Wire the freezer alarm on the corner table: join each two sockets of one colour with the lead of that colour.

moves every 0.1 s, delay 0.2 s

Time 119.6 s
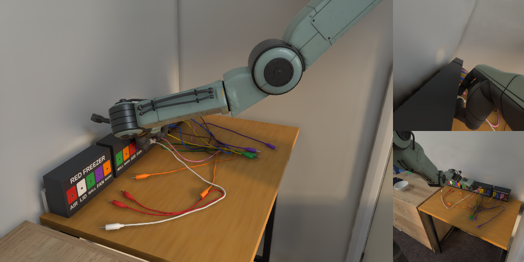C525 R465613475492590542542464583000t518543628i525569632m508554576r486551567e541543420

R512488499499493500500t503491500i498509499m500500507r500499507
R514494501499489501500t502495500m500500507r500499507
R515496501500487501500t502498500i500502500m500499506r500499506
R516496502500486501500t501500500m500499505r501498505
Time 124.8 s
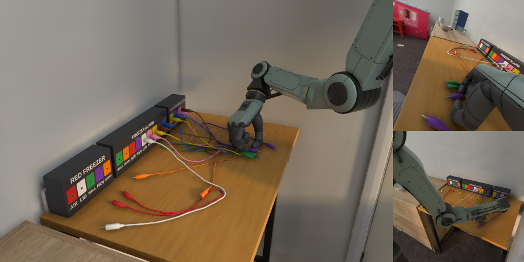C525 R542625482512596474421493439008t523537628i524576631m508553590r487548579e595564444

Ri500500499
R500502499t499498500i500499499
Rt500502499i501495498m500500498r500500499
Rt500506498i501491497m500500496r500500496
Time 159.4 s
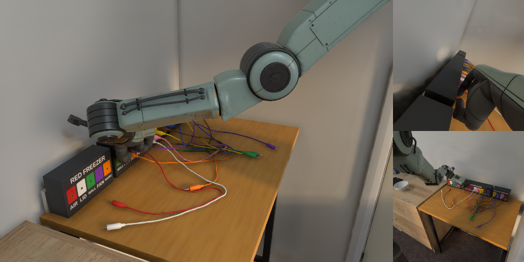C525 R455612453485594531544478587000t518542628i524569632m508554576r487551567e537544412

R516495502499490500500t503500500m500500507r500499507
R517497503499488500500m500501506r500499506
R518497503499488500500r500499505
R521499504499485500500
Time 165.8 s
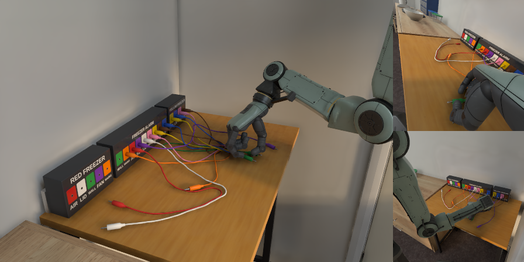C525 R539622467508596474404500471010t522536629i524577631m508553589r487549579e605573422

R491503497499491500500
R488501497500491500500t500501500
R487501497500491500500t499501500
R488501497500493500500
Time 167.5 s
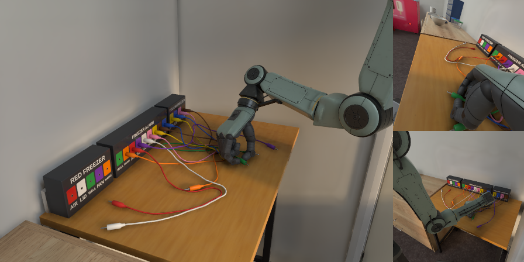C525 R533626464515596477415500448002t523540628i525570630m508553589r487549579e599572429

R500503500t500505498i500495497m500500498r500500498
Rt501509496i502491495m500500496r500500496
Rt501510496i502490495
Rm500500496r500500496
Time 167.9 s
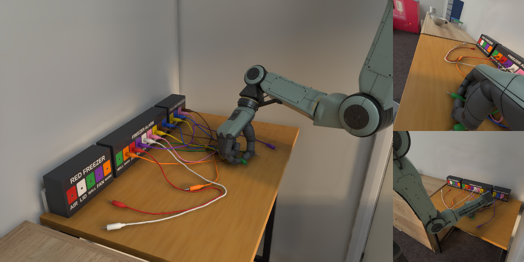C525 R533626464515596477415500448000t522541628i525568630m508553589r487549579e599572429

Ri501492496m500500496r500500497
R500501500m500500496r500500497
R500497500m500500496r500501497
R499492500
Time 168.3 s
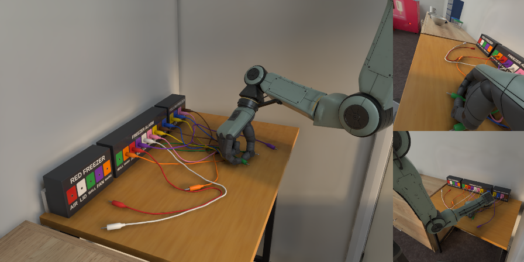C525 R533626464515596477415500448000t523542627i525566629m508553583r487549574e599572429

R498485498498503500500t501507498i501494498m500500496r500501497
R497478494496507499500t501504499i501496499r500501497
R496472491495516499500m500501497r500501497
R494470488494526499500t501505498m500501498r500501498
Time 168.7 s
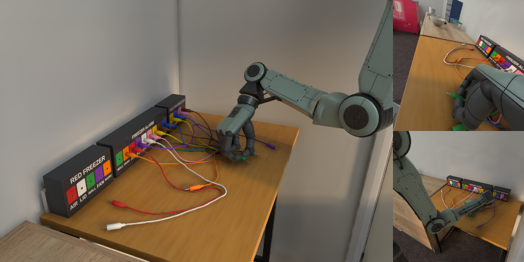C525 R532622464514596476414500449000t522542628i525566630m508553579r487550571e599572429

R490477482495531498500r500501499
R486486477497533496500t501506498i501494497
R484494475499531495500t501507497i501493496
R482499476501529495500t501508497i501492496
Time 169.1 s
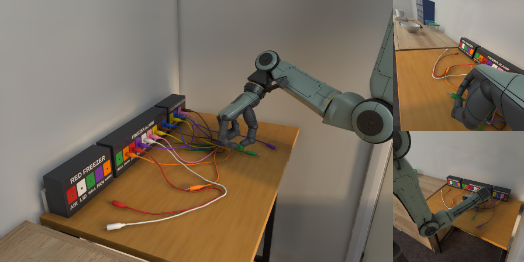C525 R529610458506593465402499482000t522542628i525567631m508554576r487551568e605573421

R482500479503526495500t501509496i501492495
R484500483505522496500t502510495i502491495
R484500485506520497500i502491495
R484500486506519498500t502511495i502490495
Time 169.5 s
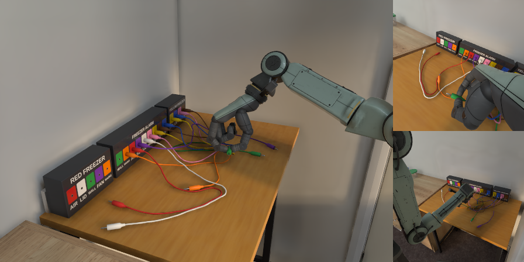C525 R521608448498594465404508526000t522542628i525566630m508554576r487551567e616572410

R484499488508518499500
R483499490509518499500
R483499490509518500500
R481500490509519502500
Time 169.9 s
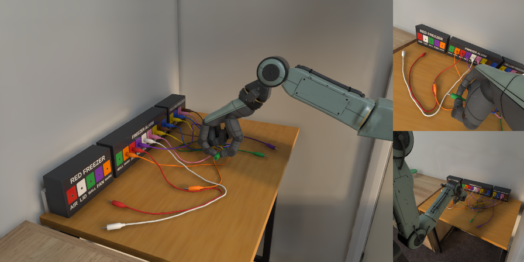C525 R514609442494597475416508553000t522543628i526566631m508554576r487551567e622572411

R479500491509520504500
R478499492509521505500
R476499493509523506500
R473500494508525507500
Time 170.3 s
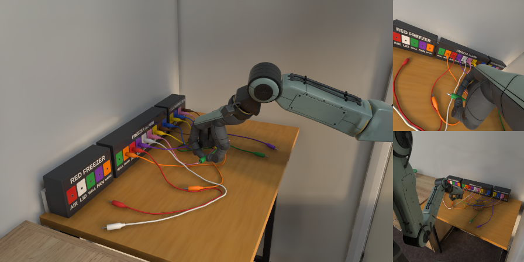C525 R505609438487599492435498576000t522543628i526566631m508554576r487551567e619572416

R470500495507527507500
R468500497506529507500
R468500499504529506500
R470499501503527505500
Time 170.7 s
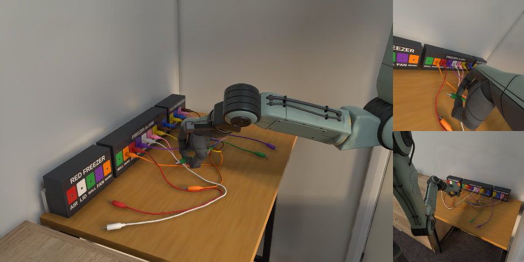C525 R493609437478597511469482594000t522543628i526566631m508554576r487551567e603573416

R471498502503526505500
R473496503503523504500
R476494504502519502500
R477493504501518500500
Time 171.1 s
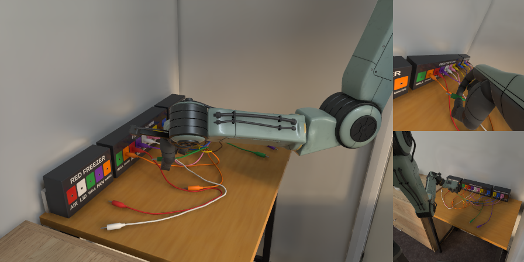C525 R479608437477594527513476596000t522543628i526566631m508554576r487551567e577568410

R476492505502516500500
R474490506502512500500
R476491507501508499500
R484494505
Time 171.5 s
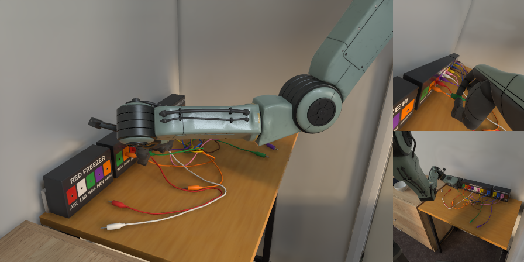C525 R469605440484592536539473588000t522543628i526566631m508554576r487551567e554557407

R492498503t502509496i500491496
Rt502508497i500493497
Rt502505498i500496498
hold
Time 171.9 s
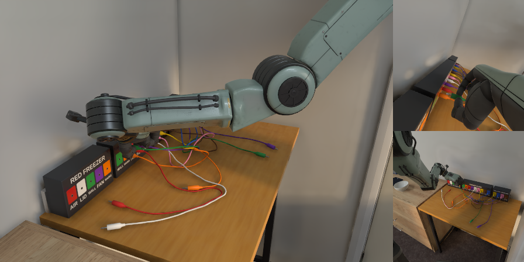C525 R461603442488592538545471584000t522543628i525566631m508554576r487551567e542548406

hold
hold
R500501500501500500500
R500507500e499507499
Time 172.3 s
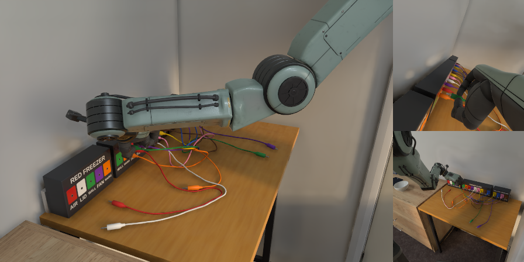C525 R461603442488592538545472585000t522542629i525567631m508554576r487551567e542548406

R500515500e500517500
R500521500e500522500
R499520500e500521500
R500514500e500516500
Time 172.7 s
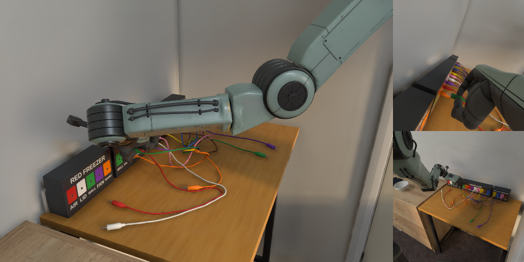C525 R461607442488592538545471584000t522542629i525567631m508554576r487551567e542552406

Re500507500
R500501500
hold
hold
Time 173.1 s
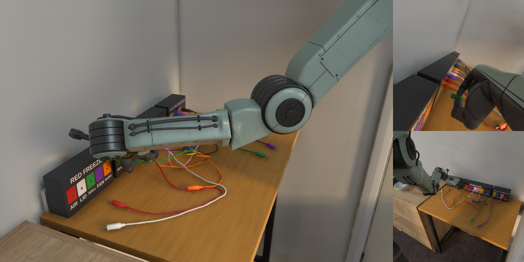C525 R461613442488591538545471584000t522542629i525567631m508554576r487551567e542558406

R500500500
R499500500
R494503502500502500500
R490506504500504500500
R491504504t501506497i501494497
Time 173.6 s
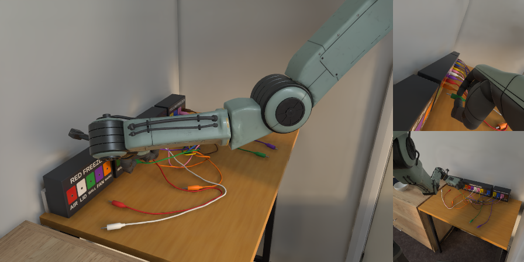C525 R461613442488591538545471584000t522542629i525567631m508554576r487551567e542558406

R493501503t501507497
R496500502499500500500t501506498
R497499501t501505498i501495497
R497500501
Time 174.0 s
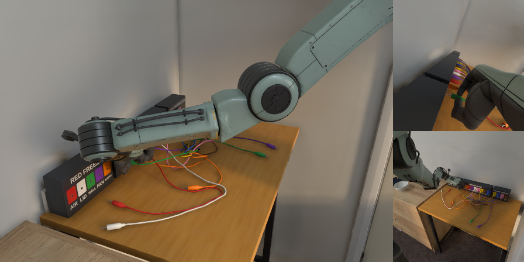C525 R457615444489591539548471583000t522542629i525567631m508554576r487551567e535551406

R496500501
hold
Rt502506497i501494497
Rt502507497i501493497
